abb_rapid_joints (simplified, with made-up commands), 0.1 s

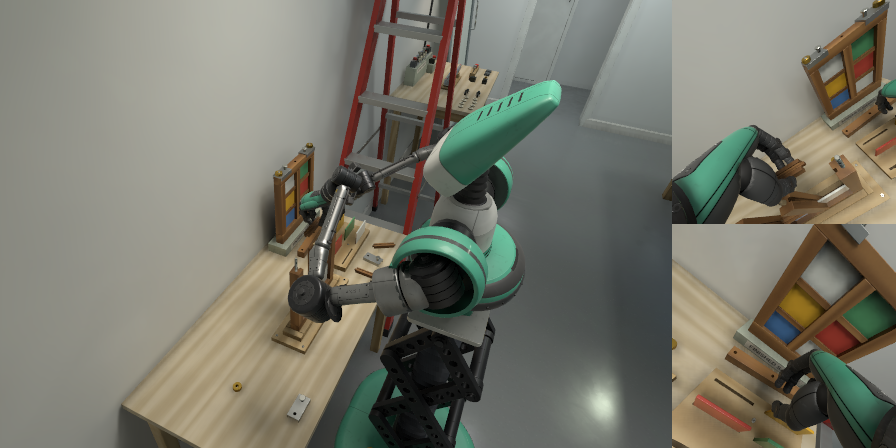R joints 75 71 -104 104 39 -36 60, 489 -323 140, 2 0 -100, 100 4 2, 16, tips 15 31 124, 24 63 126, 6 62 125, -10 40 66, -21 39 59. L joints 59 15 -58 115 30 -109 69, 422 -38 349, -3 -5 -100, -100 1 3, 13, tips 15 -32 124, 24 -59 126, 6 -60 125, -10 -43 56, -22 -42 51. Torso joints 366. Base. Camera -33 886 1158, 30 -72 -62, -90 -43 5
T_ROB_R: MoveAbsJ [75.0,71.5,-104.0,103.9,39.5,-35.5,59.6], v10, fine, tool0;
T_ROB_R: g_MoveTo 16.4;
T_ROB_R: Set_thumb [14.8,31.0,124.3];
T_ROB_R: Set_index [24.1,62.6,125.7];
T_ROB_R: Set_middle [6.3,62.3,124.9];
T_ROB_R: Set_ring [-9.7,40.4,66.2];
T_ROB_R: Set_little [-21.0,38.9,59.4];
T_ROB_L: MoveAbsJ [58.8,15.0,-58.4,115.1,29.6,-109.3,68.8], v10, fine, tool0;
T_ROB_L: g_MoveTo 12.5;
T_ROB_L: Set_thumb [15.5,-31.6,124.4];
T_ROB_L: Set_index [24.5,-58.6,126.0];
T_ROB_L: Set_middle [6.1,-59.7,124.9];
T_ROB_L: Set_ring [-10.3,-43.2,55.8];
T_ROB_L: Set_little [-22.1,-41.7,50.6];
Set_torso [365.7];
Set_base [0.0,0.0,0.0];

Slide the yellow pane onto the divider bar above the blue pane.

T_ROB_R: MoveAbsJ [74.1,71.8,-105.6,97.1,43.9,-29.4,54.1], v300, fine, tool0;
T_ROB_R: g_MoveTo 16.3;
T_ROB_R: Set_thumb [14.7,31.1,124.3];
T_ROB_R: Set_index [24.0,62.9,125.7];
T_ROB_R: Set_middle [6.3,61.7,124.9];
T_ROB_R: Set_ring [-9.7,40.4,65.4];
T_ROB_R: Set_little [-20.9,39.6,58.6];
T_ROB_L: MoveAbsJ [62.5,11.2,-67.6,113.1,28.4,-111.5,78.7], v400, fine, tool0;
T_ROB_L: g_MoveTo 0.3;
T_ROB_L: Set_thumb [18.4,-52.8,117.1];
T_ROB_L: Set_index [21.6,-45.6,121.0];
T_ROB_L: Set_middle [6.2,-51.4,121.4];
T_ROB_L: Set_ring [-10.7,-42.7,55.5];
T_ROB_L: Set_little [-21.7,-41.7,50.5];
Set_base [0.1,0.1,0.0];
